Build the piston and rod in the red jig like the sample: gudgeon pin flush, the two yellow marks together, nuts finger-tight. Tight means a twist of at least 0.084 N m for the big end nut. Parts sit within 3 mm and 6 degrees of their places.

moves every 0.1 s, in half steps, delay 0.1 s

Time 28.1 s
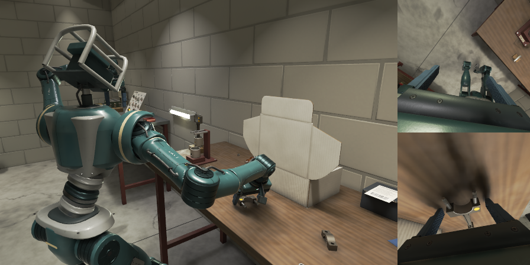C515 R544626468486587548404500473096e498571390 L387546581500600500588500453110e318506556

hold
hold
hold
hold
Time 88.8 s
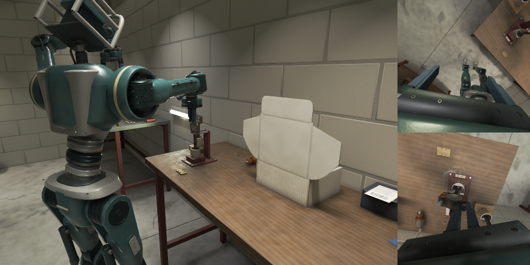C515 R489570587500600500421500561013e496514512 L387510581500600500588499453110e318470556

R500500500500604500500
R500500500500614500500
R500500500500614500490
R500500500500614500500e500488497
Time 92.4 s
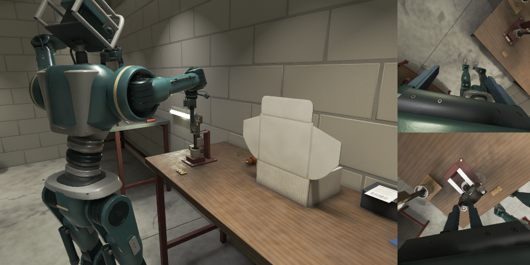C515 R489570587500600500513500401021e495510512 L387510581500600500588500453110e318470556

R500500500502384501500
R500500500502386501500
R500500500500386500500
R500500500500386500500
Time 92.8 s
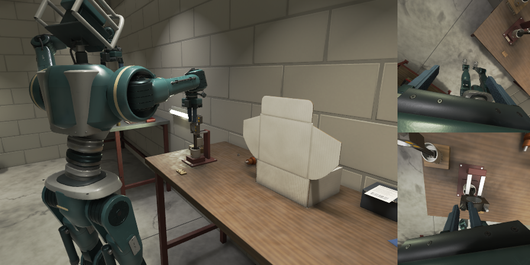C515 R489570587500600500584500446021e496512512 L387510581500600500588500453110e318470556

R498500499500386500500
R500500500499384502500
R500500500499384502500
R499500502500386500500
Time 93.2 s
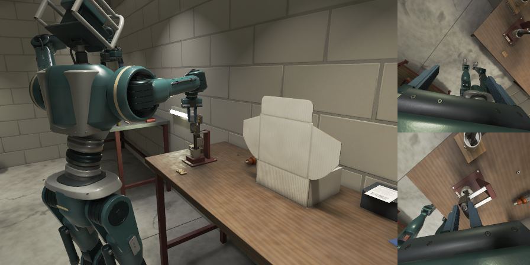C515 R489570587500600500595500530021e496513512 L387510581500600500588500453110e318470556

R500500500500384500500
R500500500500384500500
R500500500500384503500
R500500500499386502500
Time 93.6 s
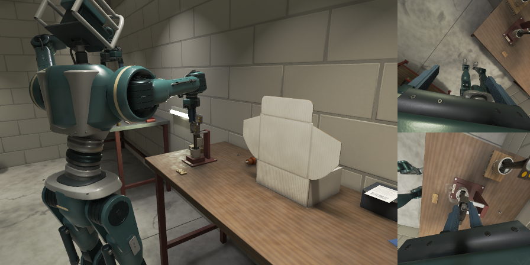C515 R489570587501600500538500592021e496514512 L387510581500600500588499453110e318470556

R500500500500386500500
R500500500500386500500
R500500500499388502500
R500500500499408502500
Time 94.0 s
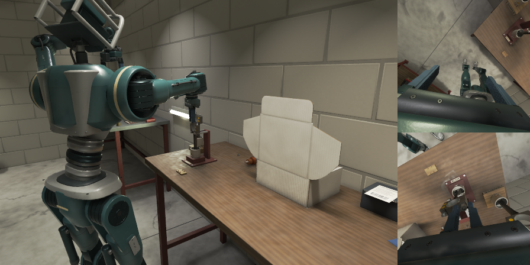C515 R489570587500600500455500589021e496514512 L387510581500600500588499453110e318470556

R500500500500438500487
R500500500500490500500
R500500500500540500500
R500500500500578500500e499492502
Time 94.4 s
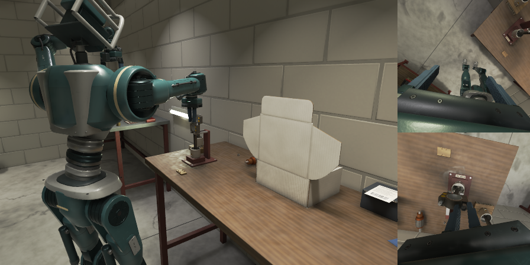C515 R489570587500600500421500562013e496515512 L387510581500600500588500453110e318470556

R500500500501604498500
R500500500501612498500
R500500500500616500500
R500500500500614500492
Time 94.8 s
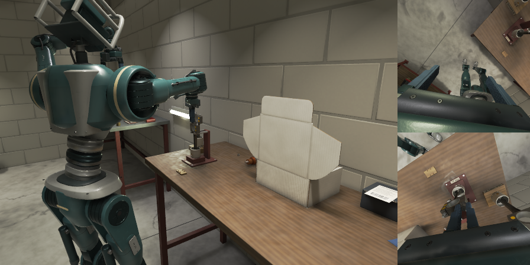C515 R489570587500600500480500598012e496514512 L387510581500600500588500453110e318470556

R500500500498616499500
R501500498498614499500
R501500498501616498500
R501500498501616498500
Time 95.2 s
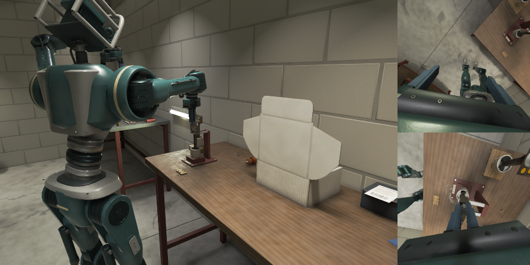C515 R489570587500600500562500579012e496513513 L387510581500600500588500453110e318470556

R500500500498614499500
R500500500498614499500
R498500499498616499500
R498500499501616498500
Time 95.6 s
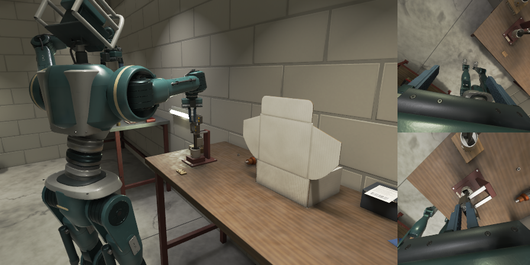C515 R489570587500600500600500503012e496513513 L387510581500600500588500453110e318470556

R500500500501616498500e500486497
R500500500500614500500
R500500500498614499500
R500500500498614499500
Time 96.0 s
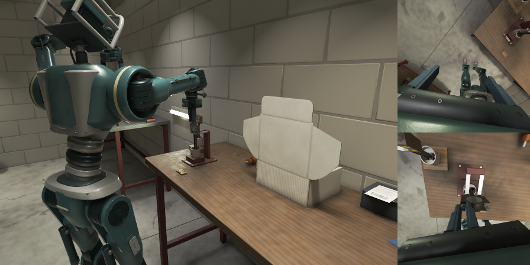C515 R489570587500600501566501425012e496511512 L387510581500600500588499453110e318470556

R500500500500616500500
R500500500500616500500
R500500500498616499500
R500500500498614499500
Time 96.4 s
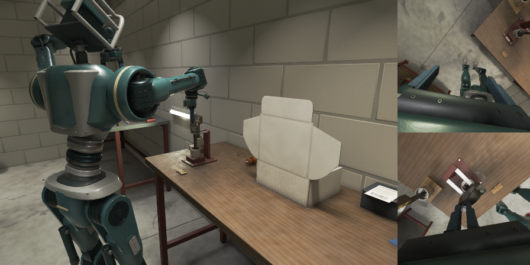C515 R489570587500600500485500401012e495510512 L387510581500600500588500453110e318470556

R498500499500612497500
R500500500501590498500
R500500500500566500500
R500500500500536500500
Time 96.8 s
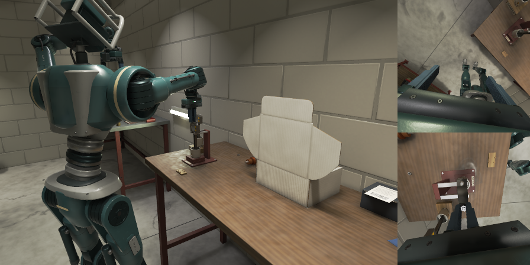C515 R489571587500600500419500441012e495509512 L387510581500600500588500453110e318470556

hold
hold
hold
R500500500500476500510
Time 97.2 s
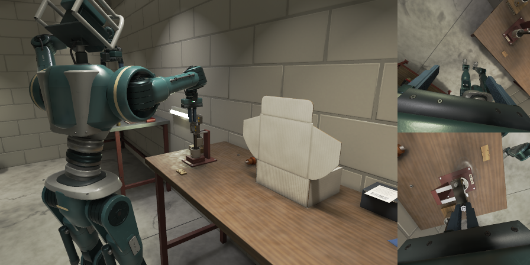C515 R489571587500600500411500455012e495509512 L387510581500600500588500453110e318470556

R500500500500448500509
R500500500500418500500
R500500500499396502500
R500500500499386502500
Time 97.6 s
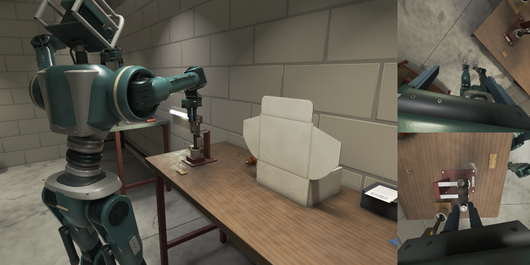C515 R489570587500600500433501426021e495509512 L387510581500600500588500453110e318470556

R500500500500386500500
R500500500500386500500
R500500500500386500500
R499500502500384500500
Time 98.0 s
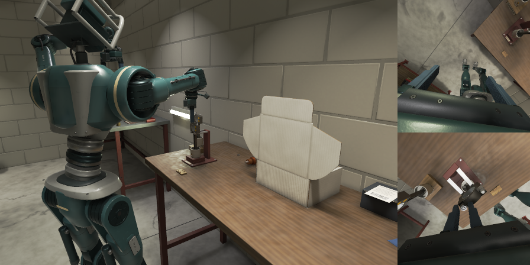C515 R489570587500600500512500401021e495511512 L387510581500600500588500453110e318470556

R500500500500384500500
R500500500499384502500
R500500500499386502500
R500500500502386501500
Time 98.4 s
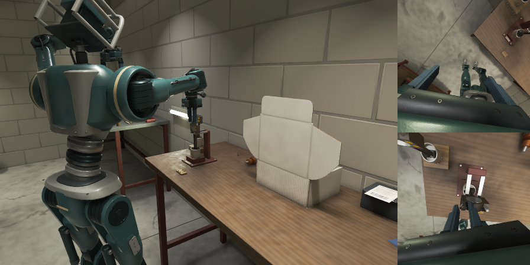C515 R489570587500600500584500446021e495512513 L387510581500600500588500453110e318470556

R500500500502386501500
R500500500499384502500
R500500500499384502500
R500500500500386500500
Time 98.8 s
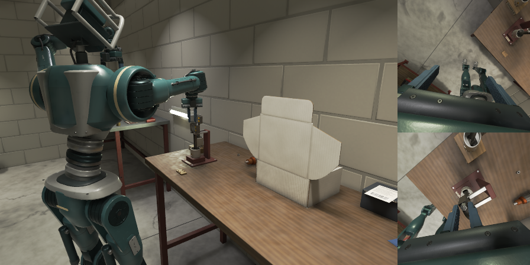C515 R489570587500600500595500530021e496513512 L387510581500600500588500453110e318470556

R500498500500384500500
R500498500500386500500
R500500500499384502500
R500502500499384502500
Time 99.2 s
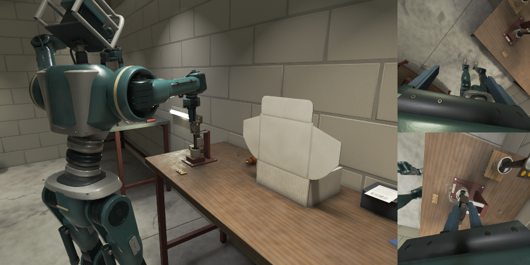C515 R489570587501600500539500592021e496514512 L387510581500600500588500453110e318470556

R499500502500386503500
R500500500502384501500e503496500
R500500500500388500500
R500500500500408500500
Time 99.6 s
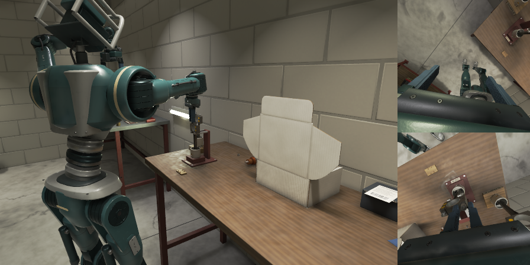C515 R489570587500600500454500589021e496514512 L387510581500600500588499453110e318470556

R498500499500440500487
R500500500500490500500
R500500500500538500500
R500500500500580500500
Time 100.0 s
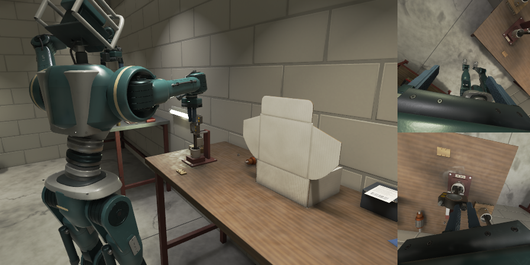C515 R489570587500600500421500561013e496514512 L387510581500600500588500453110e318470556

R500500500500604500500
R500500500500612500500
R500500500500614500500
R500500500498616499492
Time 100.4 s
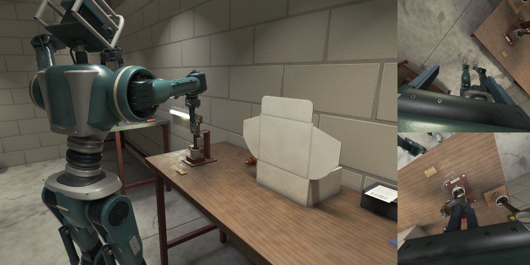C515 R489570587500600500480500598012e496514512 L387510581500600500588500453110e318470556

R500500500498610499500
R501500498501584498500
R501500498501556498500
R501500498500542500500
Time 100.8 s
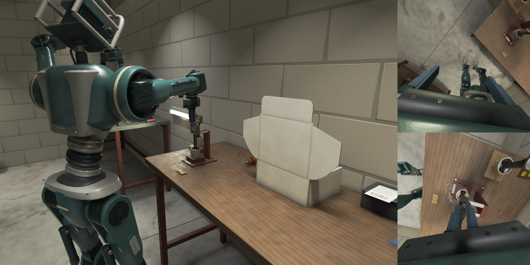C515 R489570587500600500554500584012e496513512 L387510581500600500588499453110e318470556

R500500500500538500500
R500500500500538500500
R500500500500542500500
R500500500500570500500
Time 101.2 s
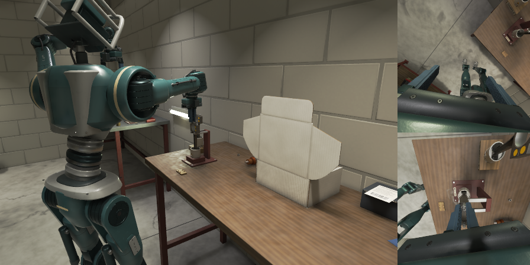C515 R489570587500600500577500564012e496513512 L387510581500600500588500453110e318470556

R500500500498600499500e496490499
R498500499498612499500
R498500499500614497500
R498500499501616498500
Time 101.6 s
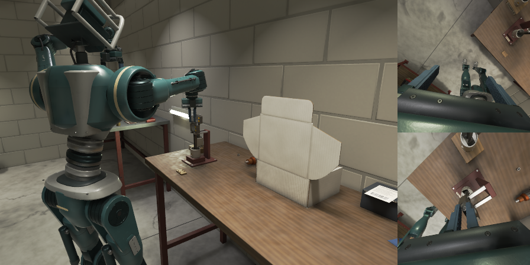C515 R489570587500600500600500503012e495512512 L387510581500600500588499453110e318470556

R500500500500610500500
R500500500500584500500
R500500500500556500500
R500500500498540499500
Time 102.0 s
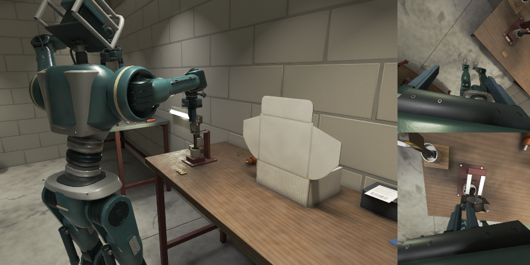C515 R489570587500600500573500432012e496511512 L387510581500600500588500453110e318470556

R500500500498538499500
R500500500500538500500
R500500500500542500500
R500500500500570500500
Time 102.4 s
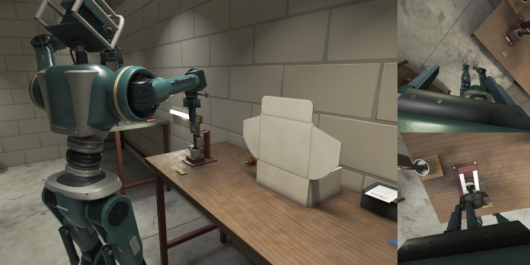C515 R489570587500600500550500413012e495511512 L387510581500600500588500453110e318470556

R500500500501598498500
R500500500500612497500
R500500500498616499500
R500500500500616500500
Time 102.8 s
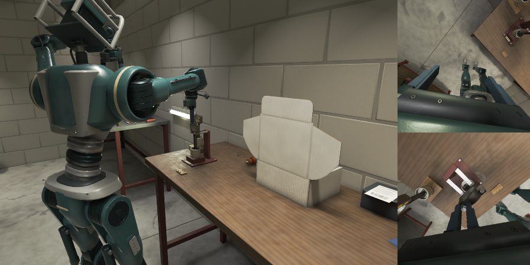C515 R489570587500600500486500401012e495511512 L387510581500600500588500453110e318470556

R500500500500612500500
R500500500500592500500
R500500500501564498500
R500500500500534500500
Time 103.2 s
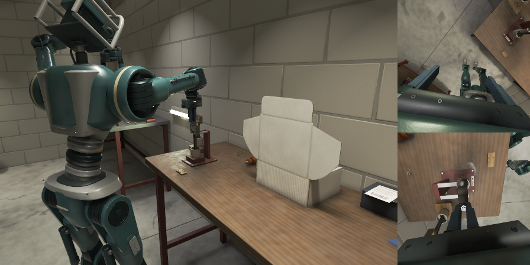C515 R489570587500600500419500442012e495510512 L387510581500600500588500453110e318470556

R500500500500512500500
hold
hold
R500500500500476500510
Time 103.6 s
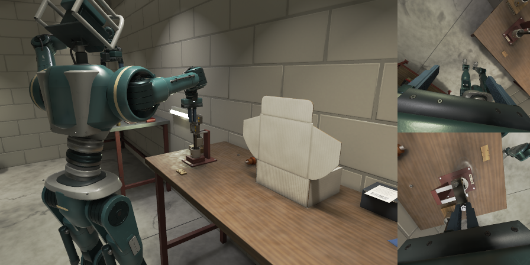C515 R489570587500600500411500455012e495510512 L387510581500600500588500453110e318470556

R500500500500448500509
R500500500500418500500
R500500500500396500500
R500500500500388500500
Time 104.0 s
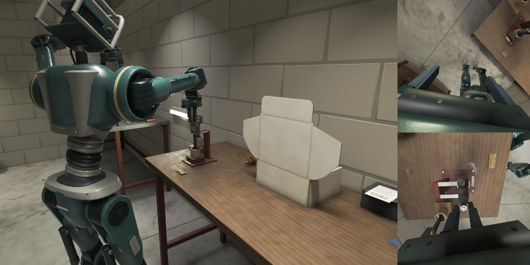C515 R489570587500600500433500426021e495510512 L387510581500600500588500453110e318470556

R500500500500384500500
R500500500500384500500
R500500500500384500500e500498500
R500500500499384502500
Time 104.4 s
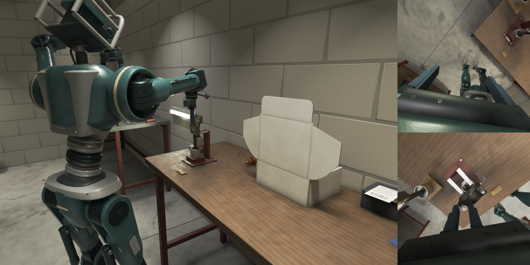C515 R489570587500600500512500401021e496511512 L387510581500600500588499453110e318470556

R499498502499384502500
R499500502500384500500
R500500500500386500500
R501500498500386500500
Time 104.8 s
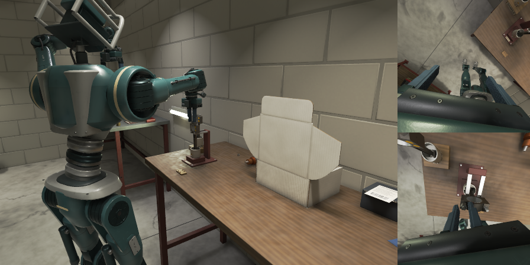C515 R489570587500600500584500446021e495512513 L387510581500600500588500453110e318470556

R500500500500384503500
R500502500500384503500
R500500500500386500500
R500500500500384500500
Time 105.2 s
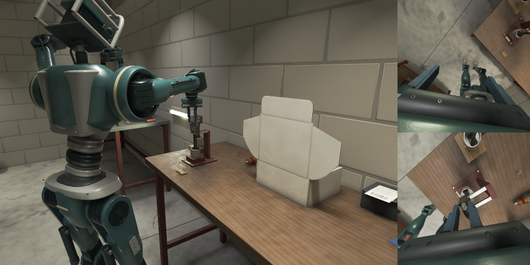C515 R489570587500600500596500529021e496513512 L387510581500600500588499453110e318470556

R499500502500384500500
R500500500500384500500
R500500500499384502500
R500500500499384502500
